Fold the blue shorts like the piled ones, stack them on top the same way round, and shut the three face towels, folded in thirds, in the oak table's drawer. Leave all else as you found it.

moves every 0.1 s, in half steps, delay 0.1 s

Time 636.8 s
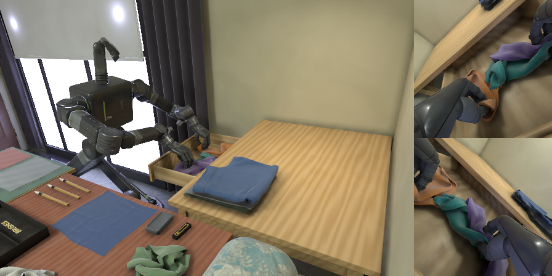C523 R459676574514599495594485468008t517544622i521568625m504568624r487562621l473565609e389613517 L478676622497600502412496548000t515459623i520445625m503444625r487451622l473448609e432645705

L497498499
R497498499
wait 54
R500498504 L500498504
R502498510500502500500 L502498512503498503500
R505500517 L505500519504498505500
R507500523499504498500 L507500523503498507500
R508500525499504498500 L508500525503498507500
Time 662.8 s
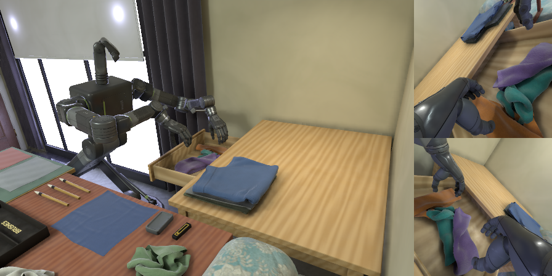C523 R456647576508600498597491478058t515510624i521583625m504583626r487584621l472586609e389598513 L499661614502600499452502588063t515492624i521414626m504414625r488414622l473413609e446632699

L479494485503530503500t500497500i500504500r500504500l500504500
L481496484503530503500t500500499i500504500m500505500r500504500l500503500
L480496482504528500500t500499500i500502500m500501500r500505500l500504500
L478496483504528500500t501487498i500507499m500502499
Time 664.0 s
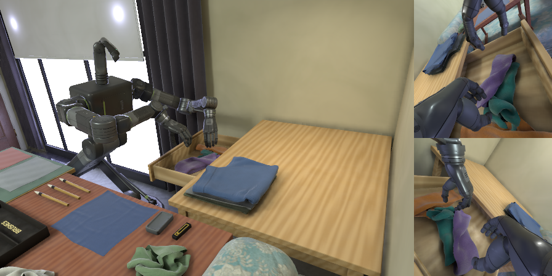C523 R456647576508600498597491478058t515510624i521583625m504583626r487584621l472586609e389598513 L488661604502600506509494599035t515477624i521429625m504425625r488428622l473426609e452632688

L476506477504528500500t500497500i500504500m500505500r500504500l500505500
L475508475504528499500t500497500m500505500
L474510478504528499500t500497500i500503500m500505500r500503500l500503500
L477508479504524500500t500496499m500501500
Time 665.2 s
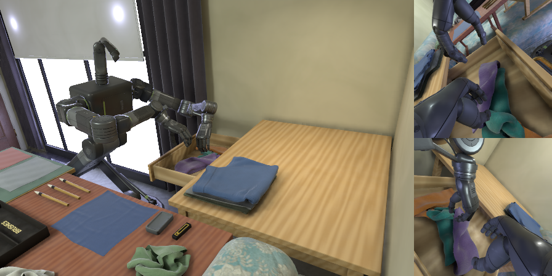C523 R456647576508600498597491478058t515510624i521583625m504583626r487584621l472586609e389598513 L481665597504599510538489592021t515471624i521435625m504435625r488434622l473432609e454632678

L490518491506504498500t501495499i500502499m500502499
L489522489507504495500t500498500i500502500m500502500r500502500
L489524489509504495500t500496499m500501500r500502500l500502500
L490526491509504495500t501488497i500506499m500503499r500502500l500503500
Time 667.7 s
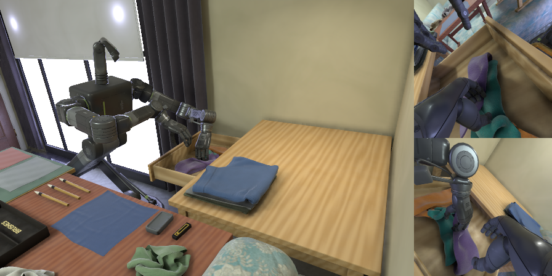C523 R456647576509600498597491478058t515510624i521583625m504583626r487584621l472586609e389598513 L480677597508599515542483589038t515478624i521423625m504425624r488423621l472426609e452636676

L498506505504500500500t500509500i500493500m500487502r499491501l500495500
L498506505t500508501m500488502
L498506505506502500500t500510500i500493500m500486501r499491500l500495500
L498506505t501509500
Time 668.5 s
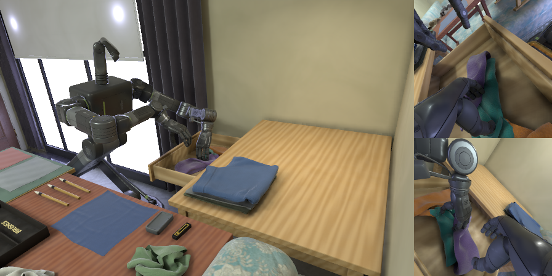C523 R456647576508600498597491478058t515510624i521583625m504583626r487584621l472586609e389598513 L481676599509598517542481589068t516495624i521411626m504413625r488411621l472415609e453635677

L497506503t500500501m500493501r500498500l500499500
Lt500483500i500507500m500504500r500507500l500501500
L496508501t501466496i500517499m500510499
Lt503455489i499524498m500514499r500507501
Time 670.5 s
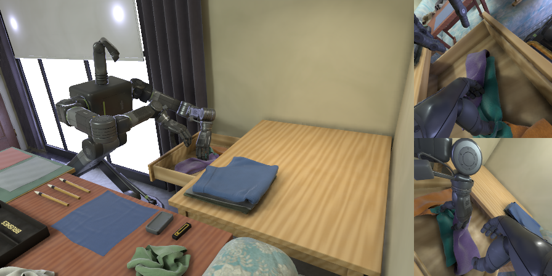C523 R456647576508600498597491478058t515510624i521583625m504583626r487584621l472586609e389598513 L481675600512596523541474587067t515494624i521412625m504413625r487411621l472412609e454634675

L497502503t500504500i500496501m500489501r500496500l500497499
L498502505504500500500t500505499i500495500m500488500r500495500l500496499
L498500505
L500502506t500507499i500494499m500487499r500494500l500496499
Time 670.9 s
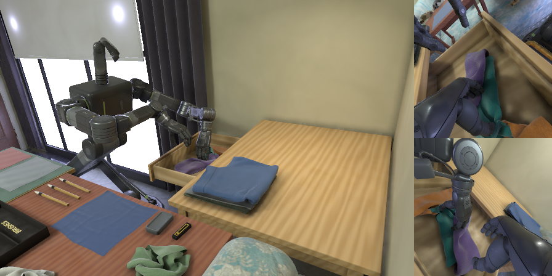C523 R456647576509600498597491478058t515510624i521583625m504583626r487584621l472586609e389598513 L482675601512596525541473587074t515497624i521408625m504409626r487408621l472408608e454634675

L500502506t500506500r500495500
L500502506502500499500t500508500i501494500m501486499r500493500l500496498
L498502507500500500500r500495500l500497499
L498502507t501508499i501494500m500486499r500493500l499495498
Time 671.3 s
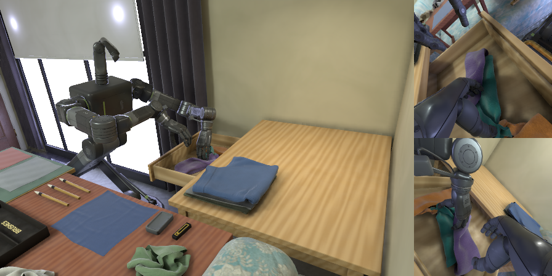C523 R456647576509600498597491478058t515510624i521583625m504583626r487584621l472586609e389598513 L482675602513596525541472587086t515503624i521402625m504402625r487402622l473406607e454633676

L498502507501500502500t501508499i500496500m500488499r500494500l499495498
L498502507t501510498m500487498r500492499l500495498
L500504506501500502500t500503500m500489499r500494499
L500502506i499499500m500489499r500494499l500496498
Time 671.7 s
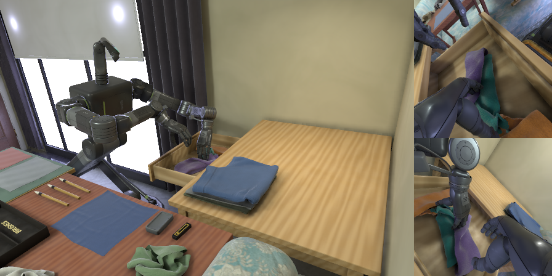C523 R456647576509600498597491478058t515510624i521583625m504583626r487584621l472586609e389598513 L483674603512597523541474587096t515513623i522397625m504393624r487393621l473401605e454633678

L498502507501502502500t500498501
L498502507t500501500i500498499m500491499r500496500l499496498
L498502505501500502500t500501500m500493499
L499502503m500495499r500499500l500498499
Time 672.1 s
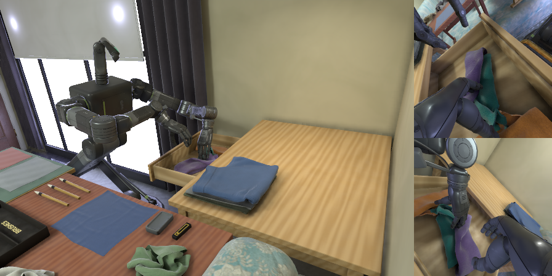C523 R456647576508600498597491478058t515510624i521583625m504583626r487584621l472586609e389598513 L483674604511597522542476588096t515512623i521398625m504387625r487388621l472396603e454633679

Lm500498499r500501500
Lm500499499r500502501
L496502501m500501500r500503501
Lm500501500r500504501
Lm500502501r500504501
Lm500503501r501504501
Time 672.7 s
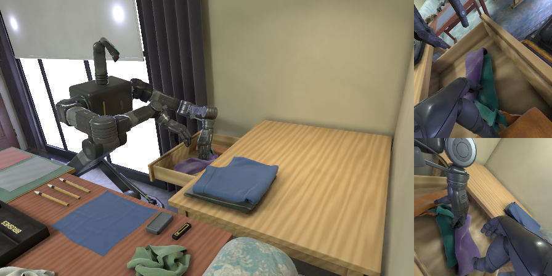C523 R456647576509600498597491478058t515510624i521583625m504583626r487584621l472586609e389598513 L483674604510597521542476588096t515512623i521399626m504390624r488391621l472395602e454633679

Lm500503501r501505501
Lm500504501
L499500503m500504501r500505501
L499496503m500504501r500504501
L499490503502500499500t500499500i500496499m500505501r500504501l500501500
L499484503500500500500
L499480503i500497499m500504500r500503501
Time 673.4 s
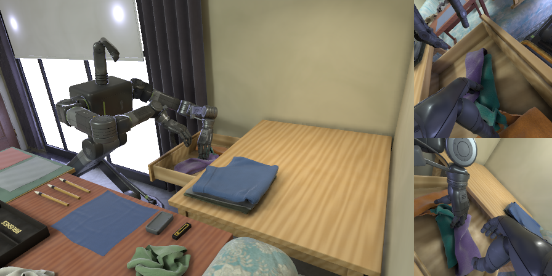C523 R456647576508600498597491478058t515510624i521583625m504583626r487584621l472586609e389598513 L483674604510597521542476588096t515512623i521398626m504394625r488395622l472396602e454633679

L498478501498500501500m500503500l500502501
L499478498r500501500l500502502
L499480498498500501500t500499501m500499500r500498499
L499480498498500501500t500498501i500501500m500499500r500499499
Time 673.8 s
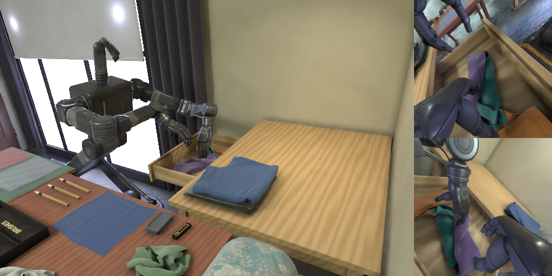C523 R456647576508600498597491478058t515510624i521583625m504583626r487584621l472586609e389598513 L484670605510597520542477588096t515511623i521397625m504398625r488397622l472398603e454632680

L499482498l499500500
L499482498498500501500t500492501i500503500m500505500r500504500l500502501
L500484494t500493501i500500499r500505500l500502501
L498486488t500490500i500503499m500509500r500509500l501506503
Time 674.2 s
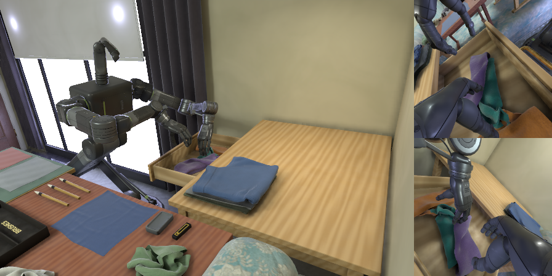C523 R456647576509600498597491478058t515510624i521583625m504583626r487584621l472586609e389598513 L484667604510598519542479588093t515508624i521402627m504398625r488397622l472399604e455631680

L495488483t500496500i500504498m500505500r500505500l500507503
L495490481t500493500m500508500r500508500l500508503
L495490481i500507499m500510500r500510500l500508503
L495492481t500491500i500511500m500512500r500512500l500510502
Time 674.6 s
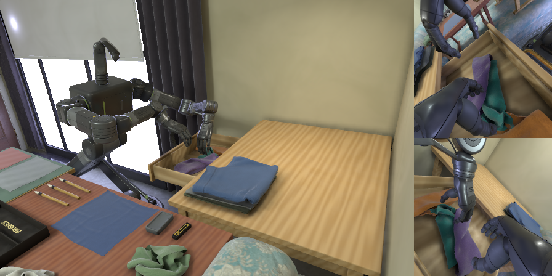C523 R456647576508600498597491478058t515510624i521583625m504583626r487584621l472586609e389598513 L484665602509598519542479588076t515499625i521408625m504407625r488406622l472407608e456630677

L495496481502500499500t500497500i500501500m500502500r500506500l500504501
L495498481504500499500t500489500i500505500m500501500r500504500l500504500
L492500479506500498500t500501500i500502500m500502500l500500499
L491502478507500497500t500496500i500509500m500509500r500507500l500506500
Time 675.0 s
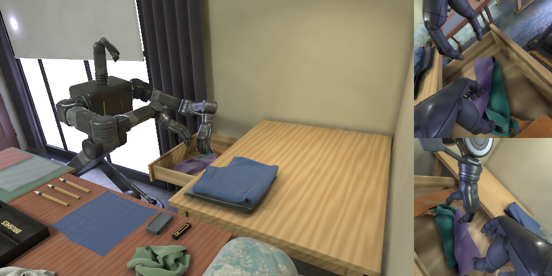C523 R456647576508600498597491478058t515510624i521583625m504583626r487584621l472586609e389598513 L483665598510597520542477588058t515489625i521416625m504415625r488417622l472415610e456630672

L491504478t500493500i500512500m500512500r500511500l500510500
L494504479505500496500t500490500i500512500m500512500r500512500l500512500
L493506483505500496500t500490500i500505500m500507500r500505500l500510500
L495506487505500496500t500489500i500506500m500505500r500505500l500505500
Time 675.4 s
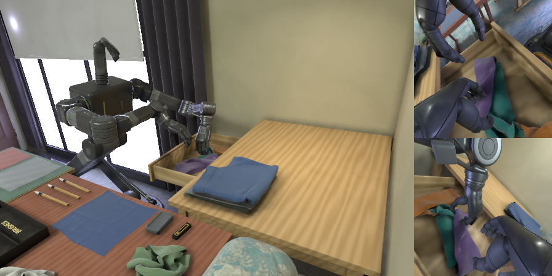C523 R456647576508600498597491478058t515510624i521583625m504583626r487584621l472586609e389598513 L482666594511597524542474587041t515483625i521428626m504427626r488427622l473425609e457630669

L495508493504500499500t500490500i500506500m500505500r500505500l500505500
L497508497t500495500m500505500l500505500
L497512499t500495500i500505500m500505500r500505500
L497514499t500487496i500507498m500503499r500505500l500503500
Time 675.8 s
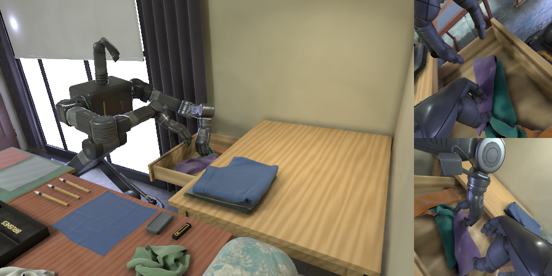C523 R456647576508600498597491478058t515510624i521583625m504583626r487584621l472586609e389598513 L481667593512596526541471586023t516472625i521434626m504434626r488434622l472433609e457630667

L498516501t499498500i500502500m500502500r500501500e499500503
L498516501t500498500i500501500m500501500r500503500l500502500
L498514501t501492498i500504499m500503499
L497510499t500501500i501500500m500501500
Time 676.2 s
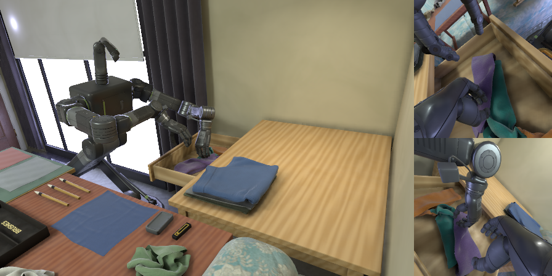C523 R456647576509600498597491478058t515510624i521583625m504583626r487584621l472586609e389597513 L482671593512596526541471586014t515467624i521438625m504437625r488437622l473436609e456631667

L497504499t501492497i500504499m500503499r500505500l500505500
Lt499505502i500498501m500500501r499500500l500501500
Lt500499500i499500500m500501500r500503500l500503500
Lt499506502i500498501r500498500l500498500
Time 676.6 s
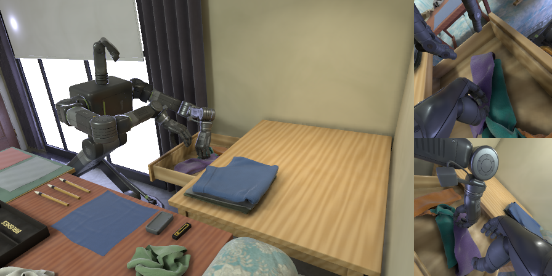C523 R456647576508600498597491478058t515510624i521583625m504583626r487584621l472586609e389597513 L481672592512596526541471586009t515463624i520440625m504439625r487442622l473440609e456631667

L498498501m500501500r500498500l500498500
L498502501
L496508501t500501500
L496510501
L496512500
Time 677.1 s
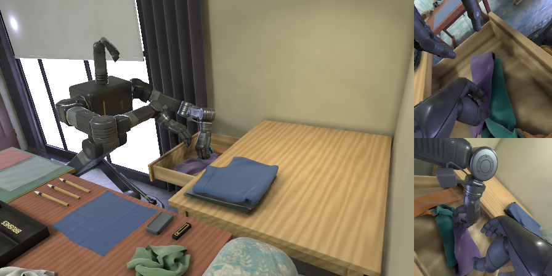C523 R456647576508600498597491478058t515510624i521583625m504583626r487584621l472586609e389597513 L481674593512596526541471586012t515467624i521439626m504440625r487439622l473437609e456632668

L496512500
L496512500
L496508501
Lm500498501
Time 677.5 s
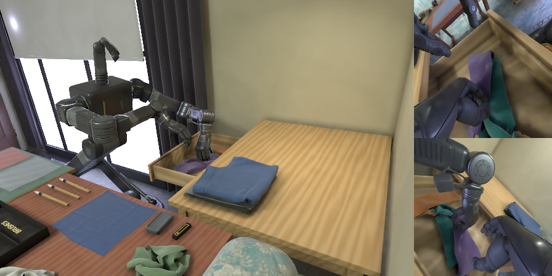C523 R456647576509600498597491478058t515510624i521583625m504583626r487584621l472586609e389597513 L481676592512596526541471586011t515467624i521440625m504441625r487439622l473437609e455633668

hold
hold
L500500504498500501500t500503500i500497500m500495501r500497500l500497500
L500500506496500501500i500496500m500494501
L501500508494500502500t500505500i500493500m500491501r500495500l500495500
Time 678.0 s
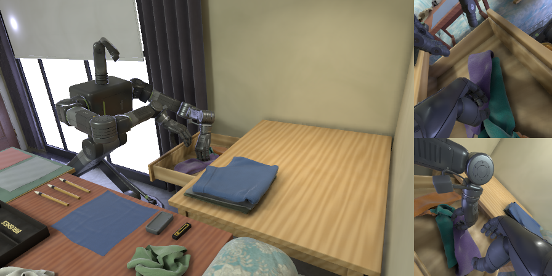C523 R456647576508600498597491478058t515510624i521583625m504583626r487584621l472586609e389598513 L481676593512596526541472587012t515467624i521439625m504440625r487439622l473437609e455633668

L501500508494500502500t500502500i500495500r500498500l500498500
L501498508495500504500t500505500i501492500m500489501r500495500l500495500
L501498508497500503500t500503500i501495500l500498500
L501500508496500501500t500506500i500492500m500488501r500493500l500494500
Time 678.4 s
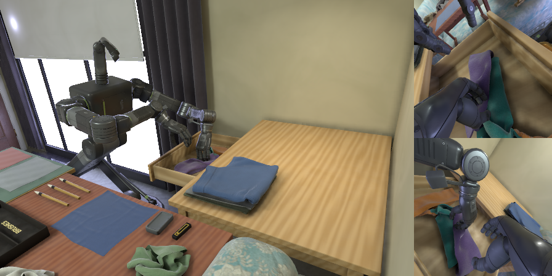C523 R456647576508600498597491478058t515510624i521583625m504583626r487584621l472586609e389598513 L482676594510597521541476588026t515472624i521431625m504432625r487433622l473431609e455634671

L500500506t500504500m499491501r500497500l500497500
L500498506496502501500t500506500i500492500m499489501r500494500l500494500
L500498506m500490501
L500500506497500503500t500506500i500493500m500488501r500493500l500495500
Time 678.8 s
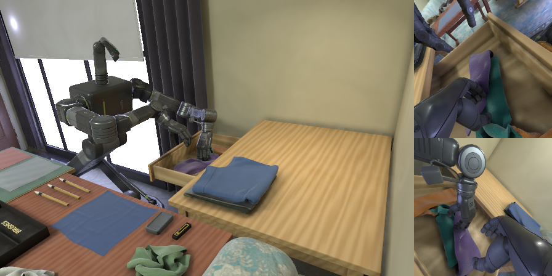C523 R456647576508600498597491478058t515510624i521583625m504583626r487584621l472586609e389598513 L482676595510598519542478588036t515477624i521425625m504426625r487427622l473426609e454634673

L500500506i500495500r500494499l500496500
L500498506496500501500t501506500i500494500m500489501r500493499l500495500
L500498506i500495500r501494499l500496500
L500500506498500501500t500506500i500494499m500490500r500497500l500495500
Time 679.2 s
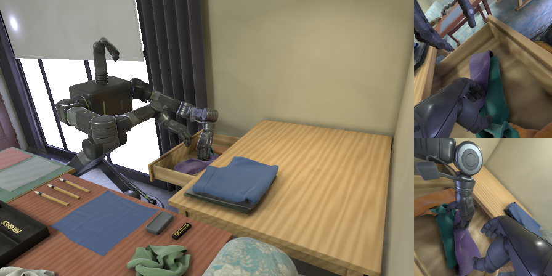C523 R456647576508600498597491478058t515510624i521583625m504583626r487584621l472586609e389598513 L483676597508598517542481589049t515483624i521418625m504419625r487419621l473420610e454634674

L500500504498500501500m500491500r500499501
L500500504t500506500i500495500m500490500r500499501l500496500
L500498504498500501500t500506500r500498501l500497500
L500498506t500508500i500495501m500491501r500496500
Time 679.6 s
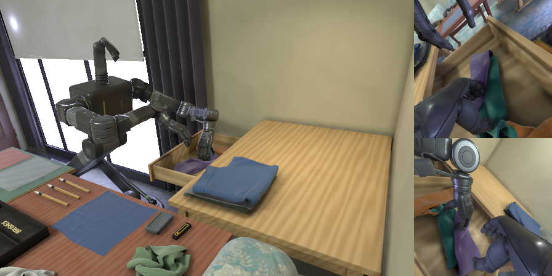C523 R456647576508600498597491478058t515510624i521583625m504583626r487584621l472586609e389598513 L484675598508598515542483589062t515489624i521411625m504412624r488415622l473414610e454634676

L500500506499502503500t500508500r500496500l500497499
L500500506t500509500i500495500m501491500r500494500l500496499
L502500506t500509500i500496500m501491500r500495500l500495498
L500498506500500500500t500509499i500495500m501490500r500494500l500496499
